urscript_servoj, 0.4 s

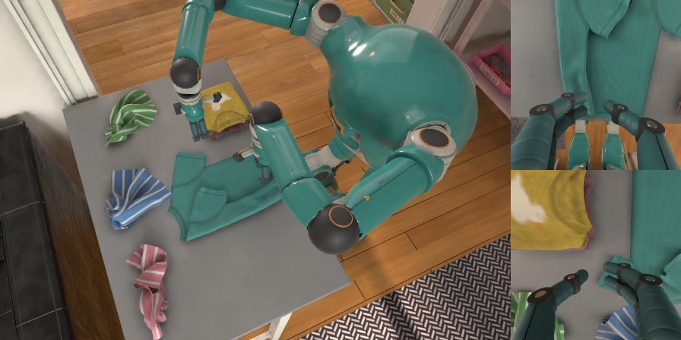R joints 120 69 -76 104 98 -90 -27, 528 -175 787, -1 -1 -100, 0 100 -1, 21, tips 0 -20 146, 12 19 146, -12 19 147. L joints 131 50 -81 118 -79 84 6, 410 25 790, 0 0 -100, 0 -100 0, 21, tips 0 19 145, 12 -18 146, -12 -19 147. Torso joints 275. Base. Camera 663 507 1740, -21 -45 -87, -91 41 2
servoj([2.0970, 1.1976, -1.3238, 1.8115, 1.7091, -1.5726, -0.4762]) # right
rq_move(212) # right
set_thumb([0.000, -0.020, 0.146]) # right
set_index([0.012, 0.019, 0.146]) # right
set_middle([-0.012, 0.019, 0.147]) # right
servoj([2.2910, 0.8808, -1.4210, 2.0658, -1.3849, 1.4666, 0.1084]) # left
rq_move(212) # left
set_thumb([0.000, 0.019, 0.145]) # left
set_index([0.012, -0.018, 0.146]) # left
set_middle([-0.012, -0.019, 0.147]) # left
set_torso([0.275])
set_base([0.000, 0.000, 0.0000])

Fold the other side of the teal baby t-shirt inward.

servoj([2.0773, 1.0856, -1.3349, 1.6138, 1.6593, -1.5606, -0.5696]) # right
rq_move(211) # right
set_index([0.012, 0.018, 0.146]) # right
servoj([2.3021, 0.6997, -1.4281, 2.0790, -1.4186, 1.4379, 0.3011]) # left
rq_move(211) # left
set_thumb([0.000, 0.020, 0.145]) # left
set_index([0.012, -0.019, 0.146]) # left
set_middle([-0.012, -0.019, 0.146]) # left
